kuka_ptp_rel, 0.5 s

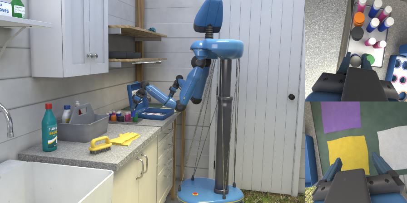R joints 43 10 119 18 -109 -33, 449 -465 112, 44 0 -90, 0 -100 0, 94. L joints 11 16 111 5 -101 -9, 580 295 109, 44 0 -90, -1 -100 0, 35. Torso joints 696. Base. Camera -253 2765 538, 26 -96 -14, -96 -26 1

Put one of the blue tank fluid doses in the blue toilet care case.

R: PTP_REL {A1 -0.07, A2 -0.02, A3 0.00, A4 -0.03, A5 0.04, A6 0.04}
L: PTP_REL {A1 -9.59, A2 0.63, A3 6.77, A4 -4.20, A5 -6.98, A6 7.92}
L: GRIP(28.7)
